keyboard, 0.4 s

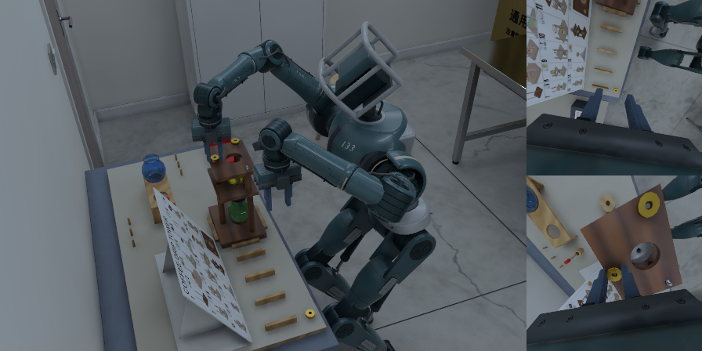R -190 944 1316, 0 100 0, 100 0 6, 24. L -5 913 1058, 0 100 -2, 95 1 32, 41. Base. Camera 1252, -3 61 79, 100 5 0

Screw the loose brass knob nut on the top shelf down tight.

R> q33 z15
